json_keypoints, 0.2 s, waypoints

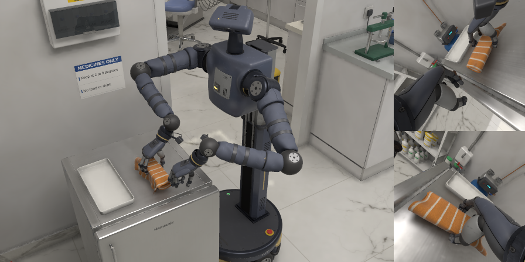R 520 42 62, 3 0 -100, 100 -3 3, 61, tips 15 8 124, 24 84 125, 7 84 125, -10 43 56, -22 41 51. L 495 242 104, 2 -2 -100, -81 58 -3, 30, tips 15 -25 124, 23 -69 126, 7 -69 125, -10 -40 66, -21 -39 59. Base. Camera 1098 1313 1174, -45 -70 -55, -83 55 -3
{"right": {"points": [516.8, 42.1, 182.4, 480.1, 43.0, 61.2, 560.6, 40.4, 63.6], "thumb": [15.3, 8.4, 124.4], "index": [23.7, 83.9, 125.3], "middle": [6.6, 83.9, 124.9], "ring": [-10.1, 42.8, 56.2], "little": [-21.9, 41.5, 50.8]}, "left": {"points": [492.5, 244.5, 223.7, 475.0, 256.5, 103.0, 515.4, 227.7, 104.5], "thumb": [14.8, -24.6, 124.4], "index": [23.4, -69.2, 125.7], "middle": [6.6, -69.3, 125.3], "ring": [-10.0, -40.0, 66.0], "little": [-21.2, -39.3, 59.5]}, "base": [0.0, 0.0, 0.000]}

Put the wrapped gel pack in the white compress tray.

{"right": {"points": [526.6, 36.7, 185.2, 497.3, 37.4, 64.3, 563.2, 35.3, 66.3], "thumb": [16.1, 26.9, 122.9], "index": [22.5, 75.1, 125.3], "middle": [5.9, 76.2, 123.8], "ring": [-10.2, 43.0, 56.1], "little": [-21.4, 41.3, 51.0]}, "left": {"points": [492.4, 244.4, 223.7, 474.9, 256.5, 103.0, 515.3, 227.7, 104.5], "thumb": [14.8, -24.1, 124.2], "index": [23.4, -69.0, 125.6], "middle": [6.6, -69.3, 125.4], "ring": [-10.0, -39.9, 65.9], "little": [-20.9, -39.4, 59.5]}}
